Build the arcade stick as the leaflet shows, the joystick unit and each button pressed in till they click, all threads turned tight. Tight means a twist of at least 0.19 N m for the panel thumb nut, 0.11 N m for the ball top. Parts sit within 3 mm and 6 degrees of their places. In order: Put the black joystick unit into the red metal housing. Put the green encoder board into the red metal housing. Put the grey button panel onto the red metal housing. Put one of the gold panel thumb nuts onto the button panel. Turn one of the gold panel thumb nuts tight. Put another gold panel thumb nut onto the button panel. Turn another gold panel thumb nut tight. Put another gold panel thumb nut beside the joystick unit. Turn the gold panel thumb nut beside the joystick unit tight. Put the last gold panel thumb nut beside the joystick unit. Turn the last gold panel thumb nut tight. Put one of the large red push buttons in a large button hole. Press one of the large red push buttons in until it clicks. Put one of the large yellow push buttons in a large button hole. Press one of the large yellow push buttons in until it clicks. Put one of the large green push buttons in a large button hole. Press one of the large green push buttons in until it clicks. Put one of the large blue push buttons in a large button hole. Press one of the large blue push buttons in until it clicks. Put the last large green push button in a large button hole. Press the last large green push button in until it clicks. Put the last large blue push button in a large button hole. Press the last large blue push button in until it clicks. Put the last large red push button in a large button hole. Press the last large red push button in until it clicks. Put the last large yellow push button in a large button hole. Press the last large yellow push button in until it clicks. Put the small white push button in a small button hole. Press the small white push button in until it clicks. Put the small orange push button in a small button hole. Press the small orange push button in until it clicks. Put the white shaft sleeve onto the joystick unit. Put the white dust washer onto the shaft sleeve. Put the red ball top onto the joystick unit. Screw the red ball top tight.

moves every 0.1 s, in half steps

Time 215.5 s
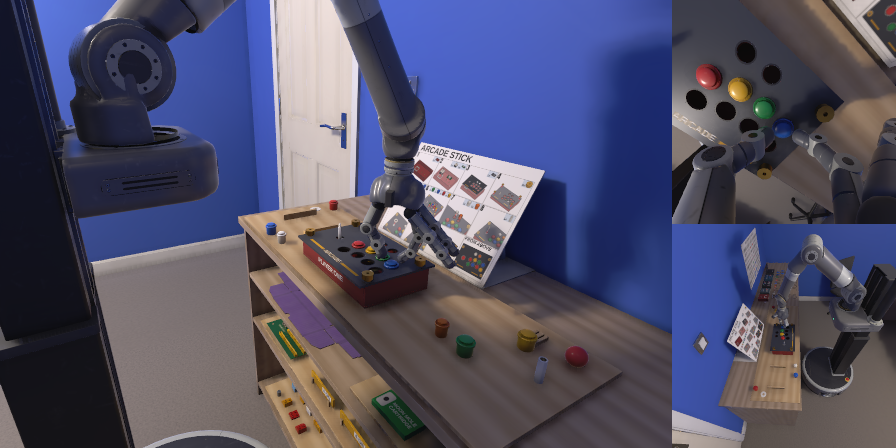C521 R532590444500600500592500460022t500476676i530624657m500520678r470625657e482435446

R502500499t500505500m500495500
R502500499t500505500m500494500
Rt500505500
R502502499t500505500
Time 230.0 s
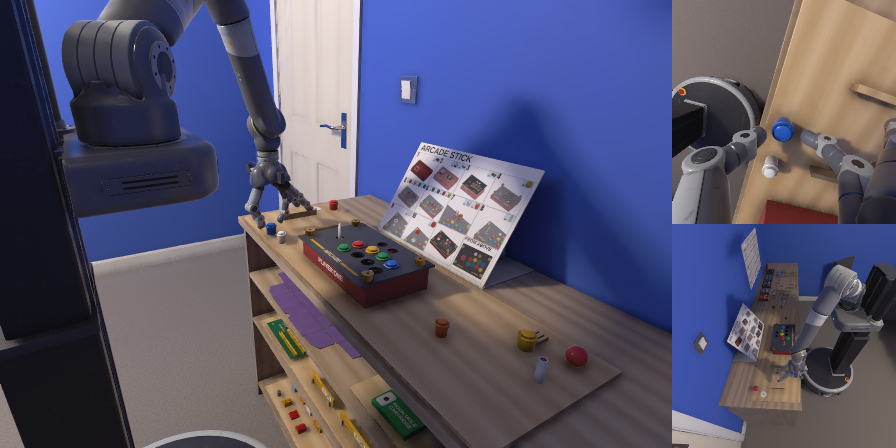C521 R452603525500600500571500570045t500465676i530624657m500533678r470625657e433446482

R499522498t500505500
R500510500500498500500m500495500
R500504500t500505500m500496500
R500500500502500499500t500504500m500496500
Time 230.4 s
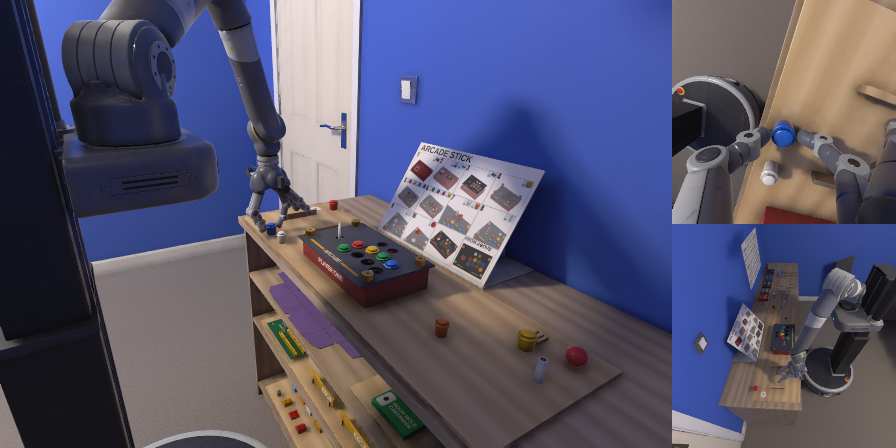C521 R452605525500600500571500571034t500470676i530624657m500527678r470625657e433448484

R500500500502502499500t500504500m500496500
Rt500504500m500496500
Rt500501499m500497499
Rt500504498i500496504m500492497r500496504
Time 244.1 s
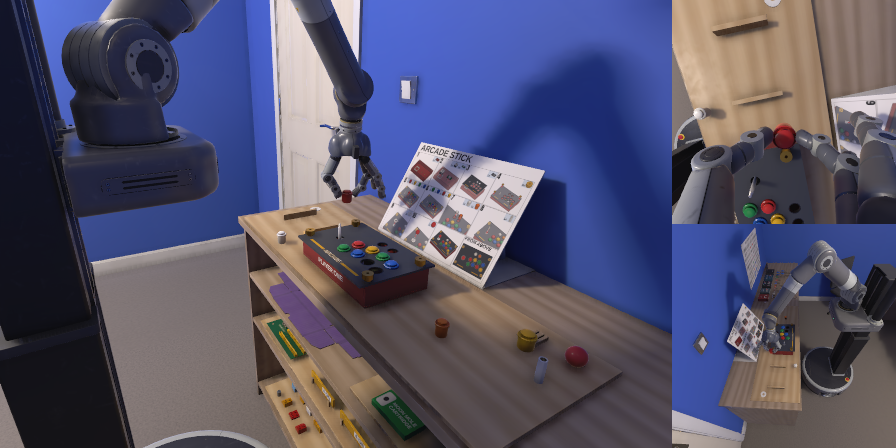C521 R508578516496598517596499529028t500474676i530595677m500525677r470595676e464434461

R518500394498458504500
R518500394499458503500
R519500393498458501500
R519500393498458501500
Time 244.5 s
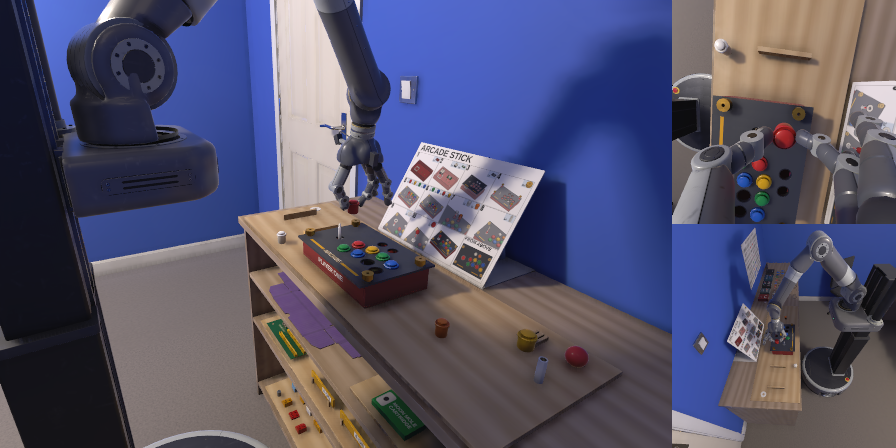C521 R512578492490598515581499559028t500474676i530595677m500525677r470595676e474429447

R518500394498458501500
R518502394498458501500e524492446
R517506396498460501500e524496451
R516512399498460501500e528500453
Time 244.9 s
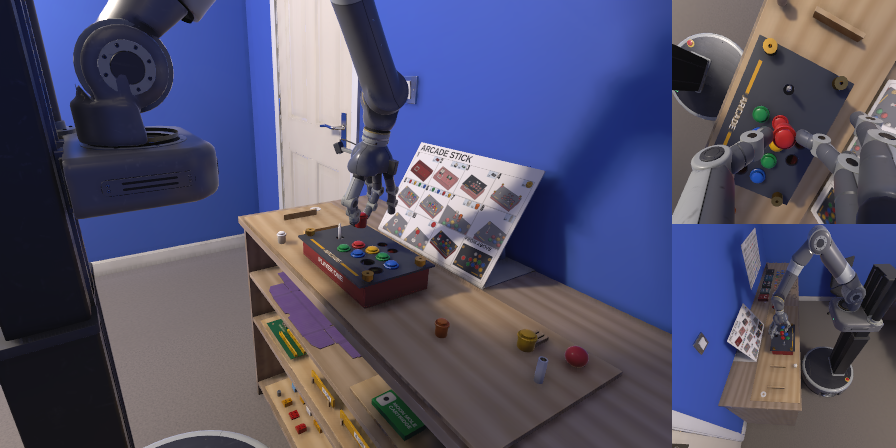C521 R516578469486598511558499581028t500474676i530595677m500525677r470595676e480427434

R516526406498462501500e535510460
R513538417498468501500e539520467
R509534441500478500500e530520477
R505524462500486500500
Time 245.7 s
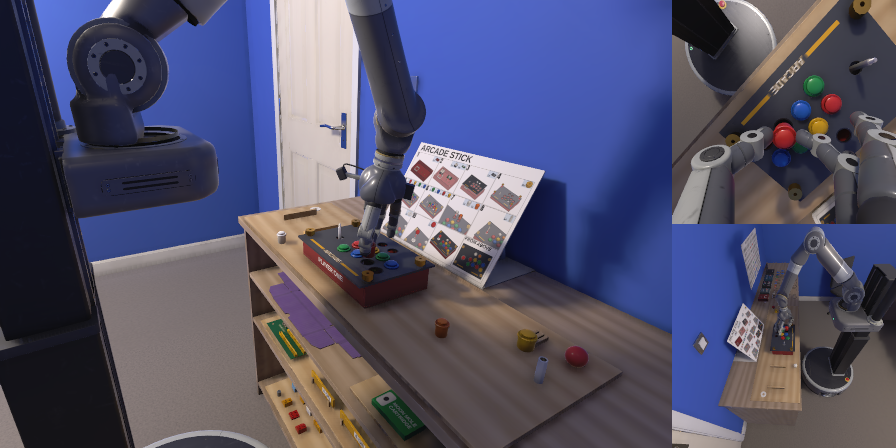C521 R519587449484598506534500594028t500474676i530595677m500525677r470595676e489431426

hold
R500504500
R497508499
R497514499
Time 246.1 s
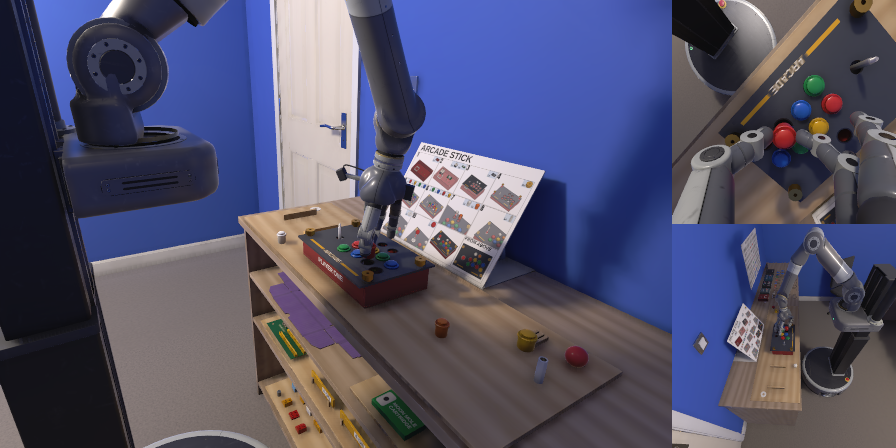C521 R519587449484599505534501594028t500474676i530595677m500525677r470595676e489431426

R500518500
R500520500
R500520500
R500514500502500499500
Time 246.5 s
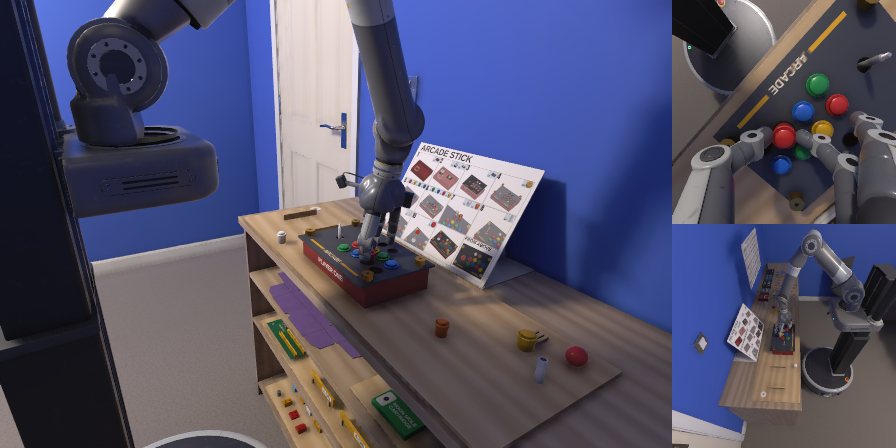C521 R519592449484598505534501594028t500474676i530595677m500525677r470595676e492434427

R500508500
hold
hold
hold
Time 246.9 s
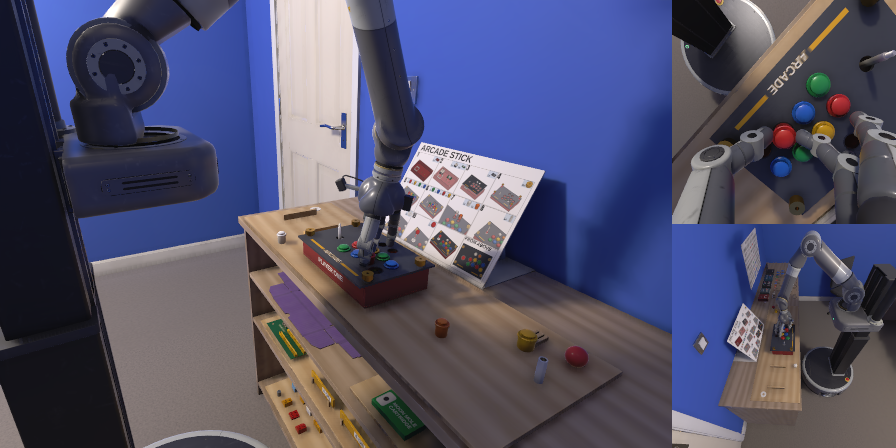C521 R519593449484599506534500594028t500474676i530595677m500525677r470595676e493435426

hold
hold
R498500501
hold
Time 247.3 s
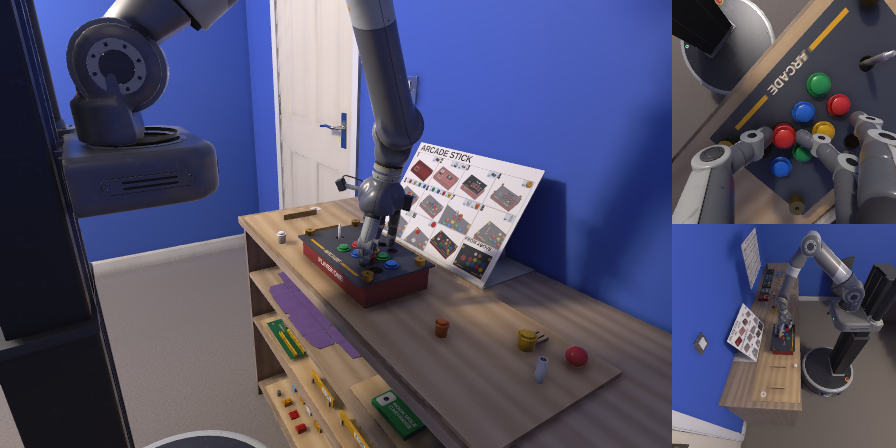C521 R519593449484599506534500594028t500474676i530595677m500525677r470595676e493435426

hold
hold
Rt500504499m500493498
Rt500499500m500499500
R500500500500498500500t500499500m500501500
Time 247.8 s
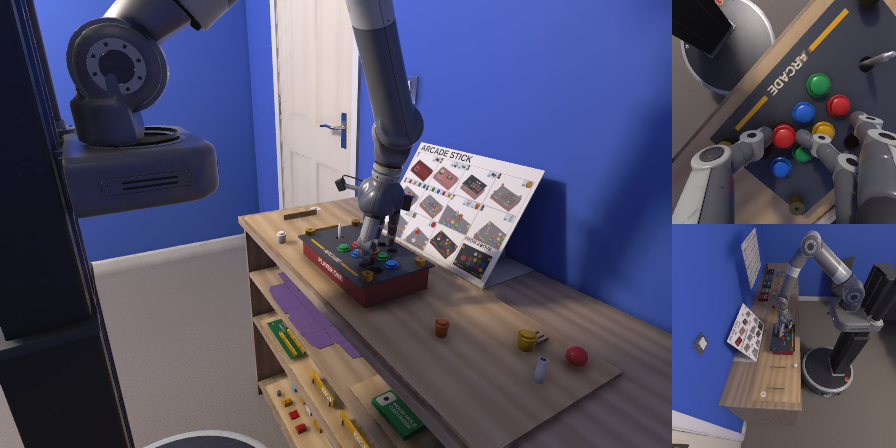C521 R518593449484599506534500594030t500473676i530595677m500526678r470595676e493435427

Rt500498500m500503500
R500498500t500497500m500504500
R500494500
R499490498t500497500i500508496m500501500r500508496
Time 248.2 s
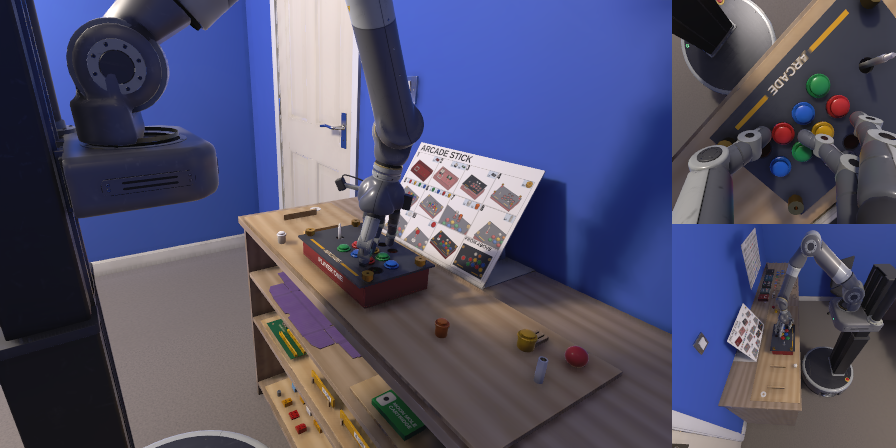C521 R519592449484599506533500594036t500470676i530595677m500530678r470595676e492434426

R499488498t500505500i500530480m500496500r500529481
R500490500499500498500t500505500
R499492503497500495500t500505500m500496500
R499496503497500490500t500505500m500496500
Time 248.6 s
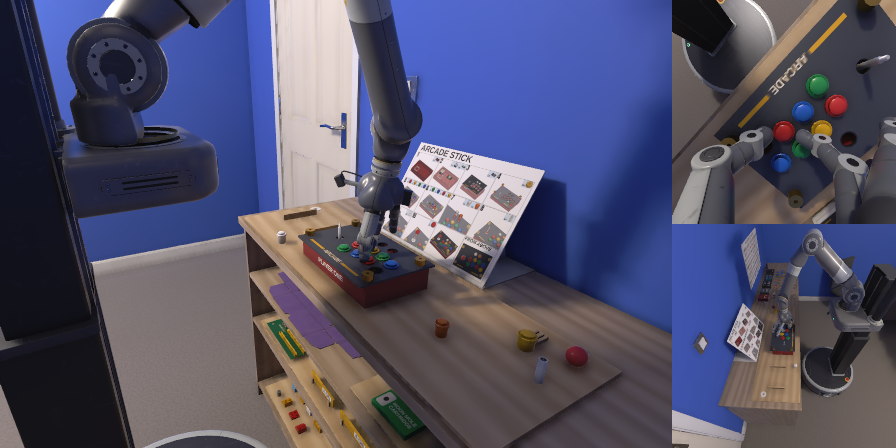C521 R518590449486599505533500594029t500474676i530623658m500526678r470622659e490432427

R498498504497500490500t500505500m500496500
R499498503496500489500t500505500m500496500r500501499
R499500503496500489500t500505500m500496500
R498500504496500489500t500505500m500496500
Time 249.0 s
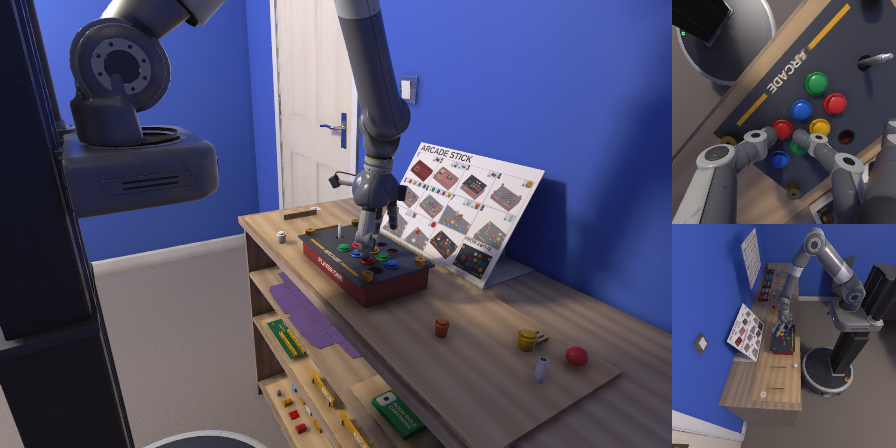C521 R519590450493600503533500594020t500478676i530625657m500522678r470624657e486430431

R499500503497500490500t500505500m500496500
R501500502498498492500t500505500m500496500
R500504500m500496500
R500508500499500498500t500502500m500496500
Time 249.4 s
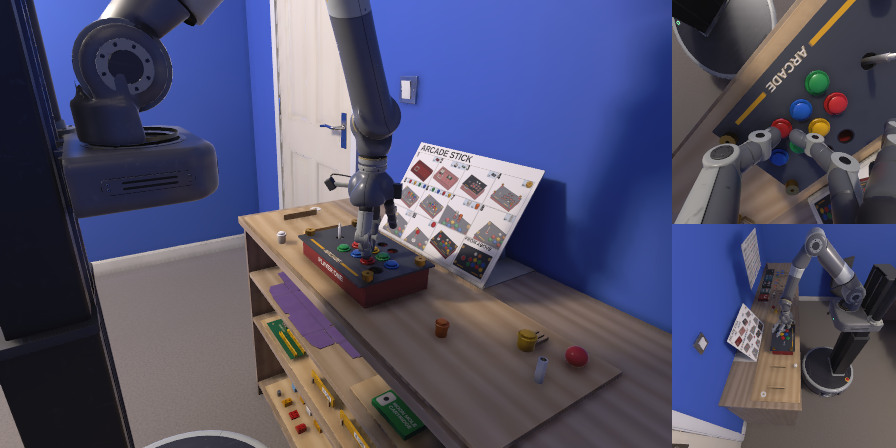C521 R518590450499600500532500595009t500485676i530625657m500517678r470624657e484430435

R500510500m500499500
R498512501t500504498i500498502m500495498r500499502
R498514501t500507497i500493506m500490496r500496504
R498514501t500510497m500487495r500493506
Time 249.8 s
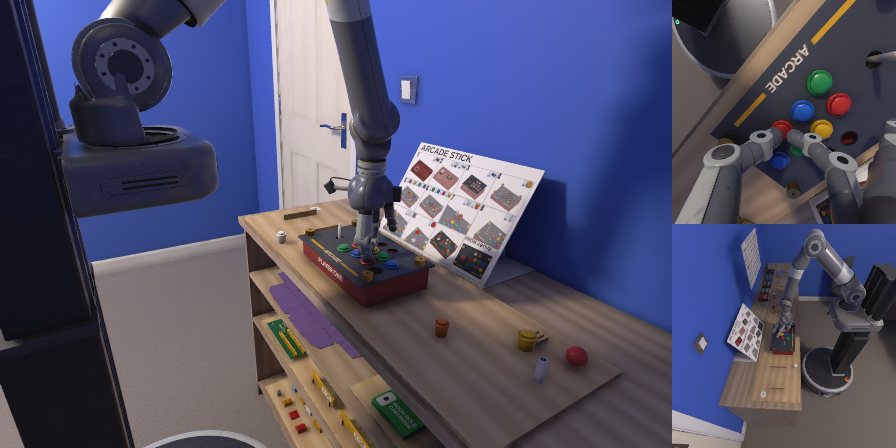C521 R518592450500600500533500594004t500486675i530623659m500514677r470624658e485431436

R499514503t500511496i500492506m500485494r500493506
Rt500512496i500492506m500484493r500492506
Ri500492506r500492506
Rt500511496i500492505m500485494r500492506
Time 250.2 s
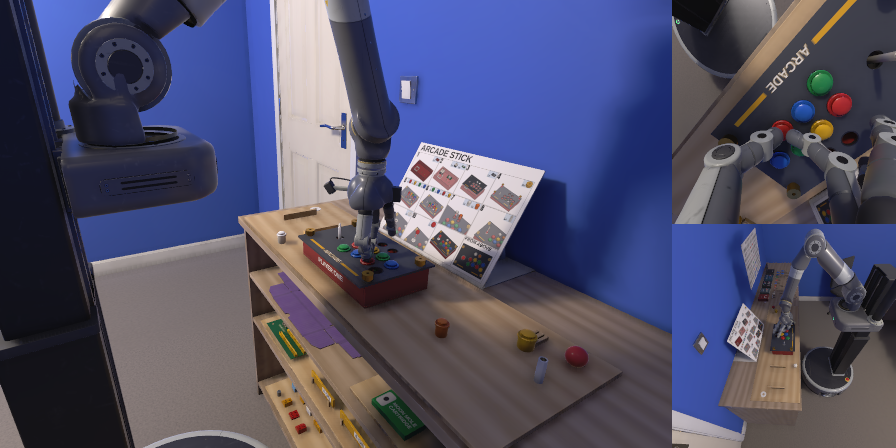C521 R518592450500600499533501594003t500487675i530613667m500513677r470614666e485431436

Ri500492505r500492505
Ri500492505r500492505
R499506503i500492505m500486494r500492504
R503496501t500510496i500493503r500494504
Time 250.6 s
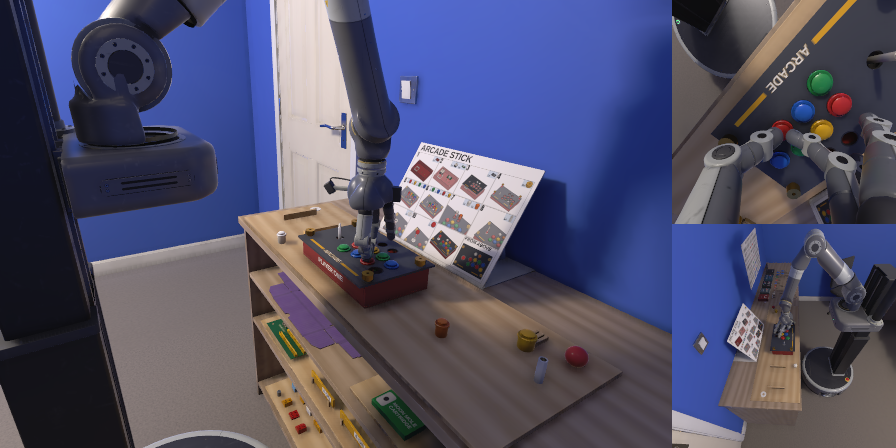C521 R518592450500600499533501594003t500487675i530603673m500513677r470604672e484431436

R515484491502492499500t500502498i500502498m500494497r500502499
R532474476502484499500t500488500i500515490m500509500r500515490
R553478456502474499500t500480501i500520487m500523502r500516490
R570490442500466500500t500478502i500516489m500523503r500515489
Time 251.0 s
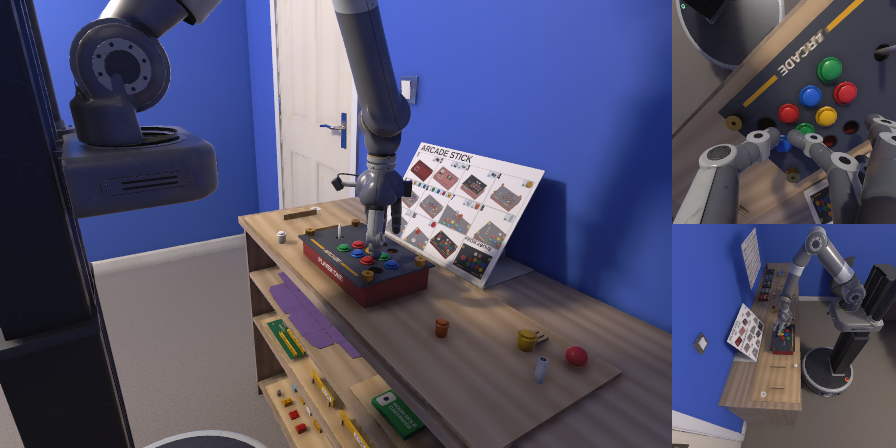C521 R525588444500600500521500598017t500479675i530613666m500519677r470614666e486429430

R582498434500462500500i500511492r500511491
R584500433500460500500i500507494
R581500430500460500500
R581500433500460500500
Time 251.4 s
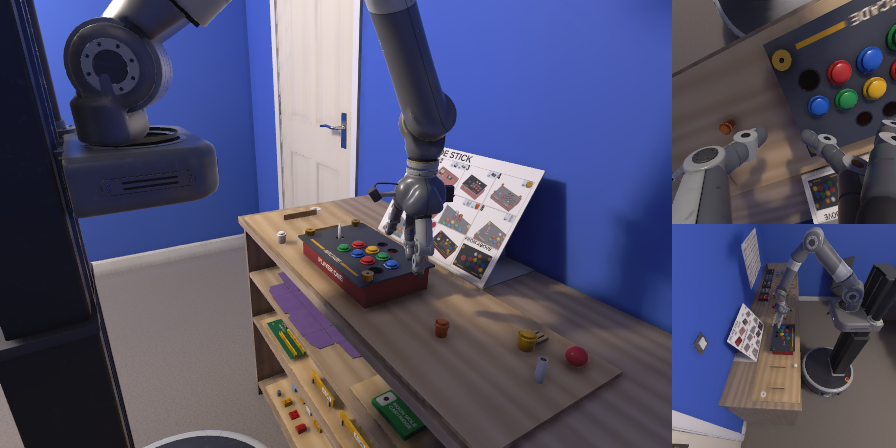C521 R543587430500600500490500600045t500465676i530622659m500533678r470624657e495433415

R582500434500460500500i500505496
R584500433500460500500i500505496e531532444
R583500432502460499500e530536445
R581502433502460499500i500502498
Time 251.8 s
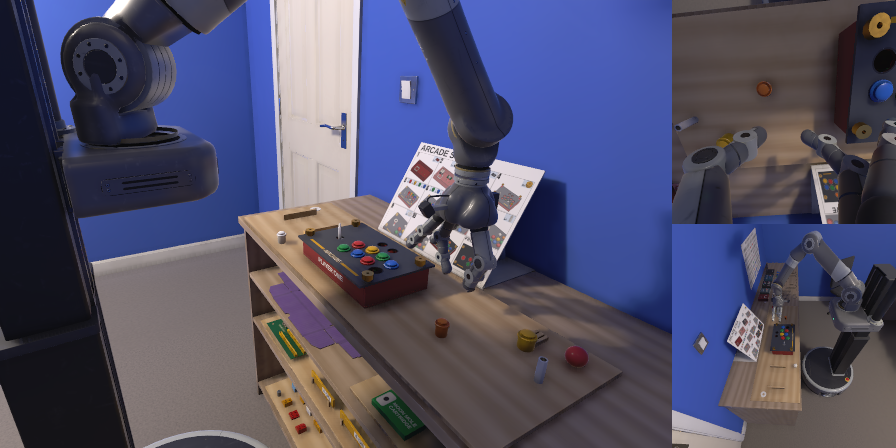C521 R561587415499600500460500592045t500465676i530624657m500533678r470625657e502441402

R581504433499460498500
R581506433499460498500
R575518438501464497500
R566528446501468497500
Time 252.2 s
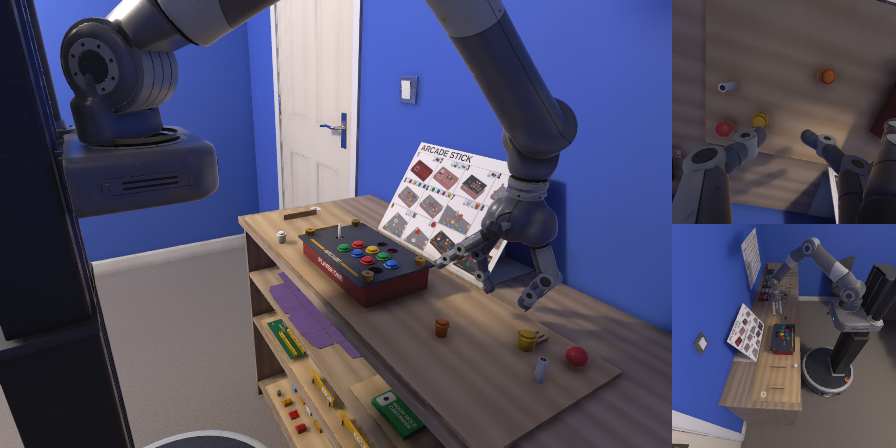C521 R579589400499600500434500575045t500465676i530625657m500533678r470625657e508452391

R549528461499476498500
R529522475499486498500
R513512490
R503502498499498498500
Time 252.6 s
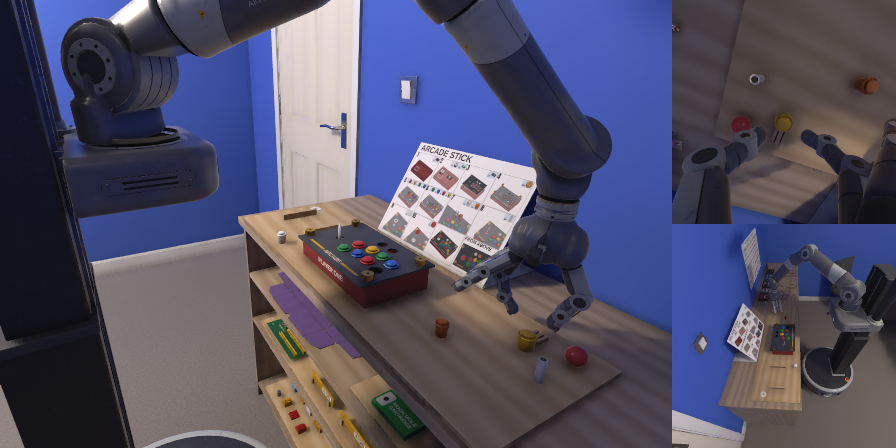C521 R586594394500600500425500567045t500465676i530625657m500533678r470625657e512461387

hold
hold
R500506500
R498516501
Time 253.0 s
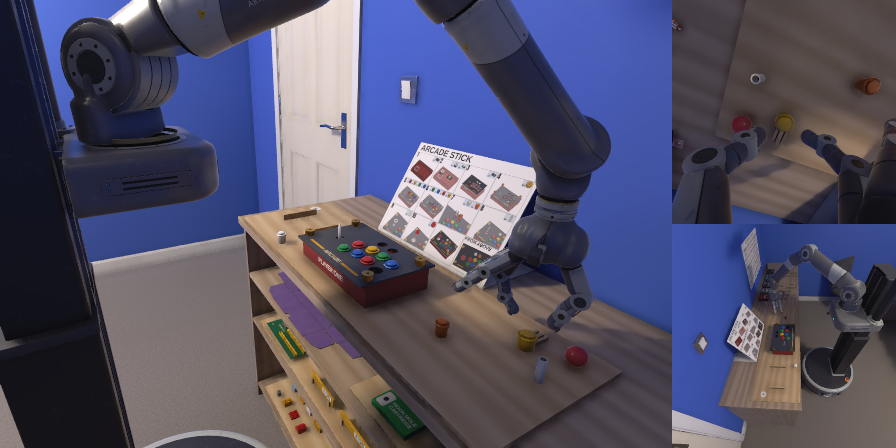C521 R586595394500600499425500566045t500465676i530625657m500533678r470625657e512461387

R498530501
R498538501
R498536501
R498532501t500505500m500496500
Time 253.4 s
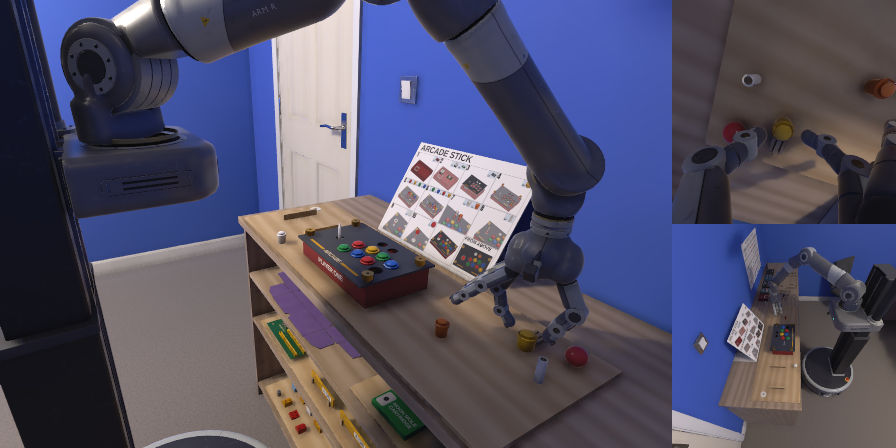C521 R586602394500600500425500566045t500465676i530625657m500533678r470625657e514466387

R500520500m500495500
R500512500t500505500m500495500
Rt500505500m500495500
Rt500505500m500495500
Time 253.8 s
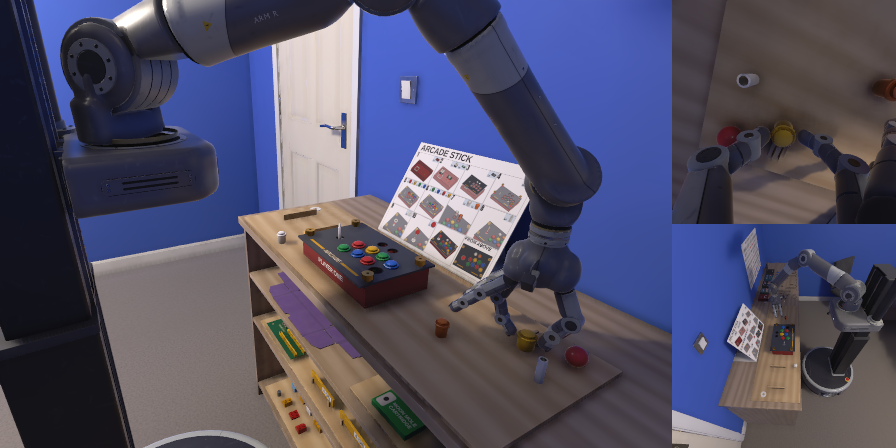C521 R586605394500600499425500566034t500470676i530625657m500528678r470625657e515468387

Rt500505500m500495500
Rt500501500m500499500
Rt500503499i500498502m500494498r500498502
Rt500507497i500493506m500488496r500493506
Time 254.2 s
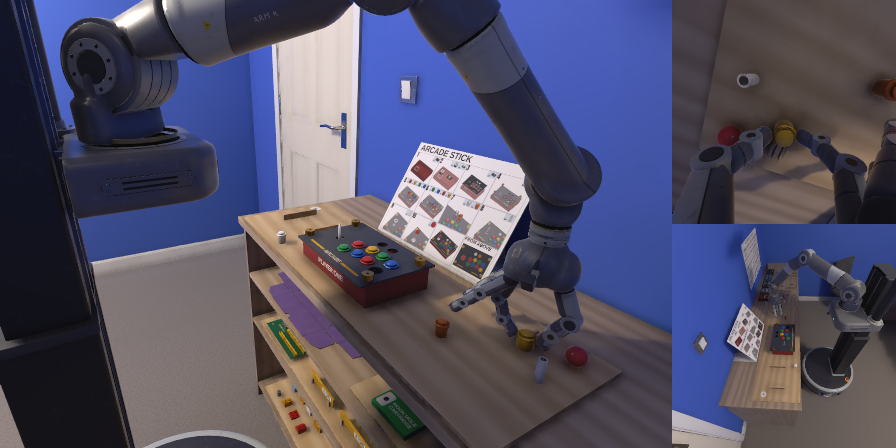C521 R586605394500600499425500566030t500472676i530625657m500526678r470624657e515468387

Rt500510497m500485495r500493506
R497492502i500492506r500492506
R490480506500498500500i500492506m500485495r500492506
R474464518500496500500t500509497i500492506r500492506
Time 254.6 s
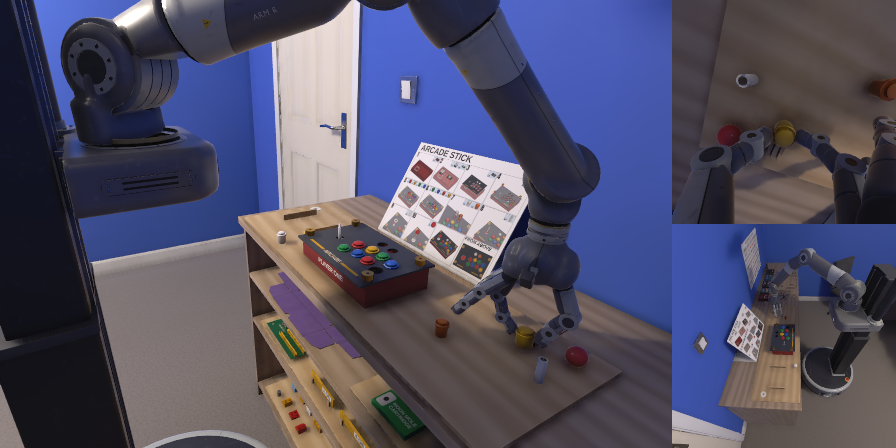C521 R585603395500600499425500566028t500473676i530615665m500525678r470615665e514466387

R456452531500492500500i500492505r500492505
R441444542500490500500i500492505r500492505
R431444549501488502500i500492505r500492505
R424452553501486502500i500492505r500492505
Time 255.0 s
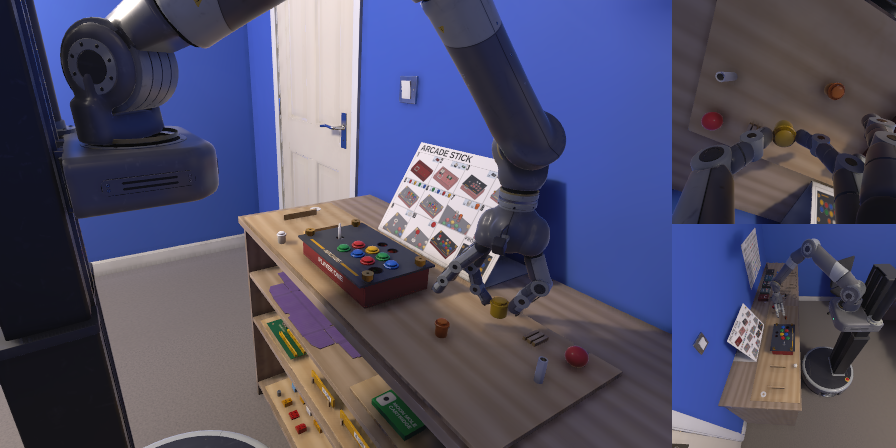C521 R575593402501600500421501561028t500473676i530606670m500525678r470606670e507450390

R421462555501486502500i500493504r500493504
R418478558501486502500
R415492561499486503500
R413498562499484503500
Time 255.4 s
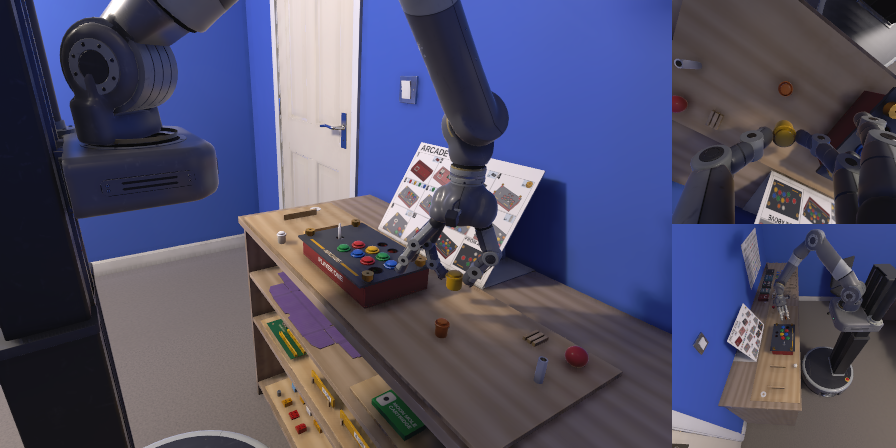C521 R555586416501600500414501551028t500473676i530599675m500525678r470599675e500438396

R413500562501484502500i500498500r500498501
R412500560501484502500
R414500559501486502500i500498501
R418500558500486500500i500498501
